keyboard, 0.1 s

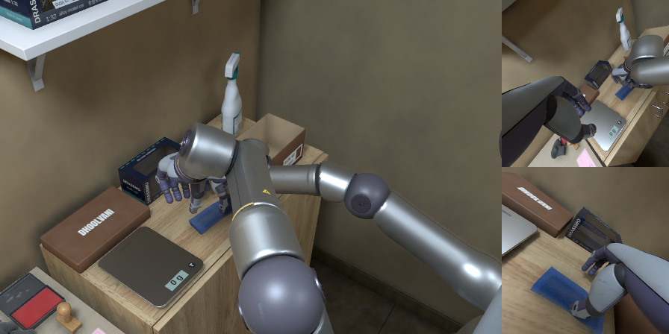R -80 960 980, -3 100 1, -76 -3 65, 67, tips 17 9 137, 26 93 138, 6 93 138, -16 93 133. L -104 700 715, 0 100 1, 54 1 -84, 27, tips 17 -30 137, 24 -73 138, 6 -74 138, -14 -73 134. Camera 1007, 2 65 76, 100 -3 0

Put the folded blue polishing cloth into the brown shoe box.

R> a1 r4 w1 x1
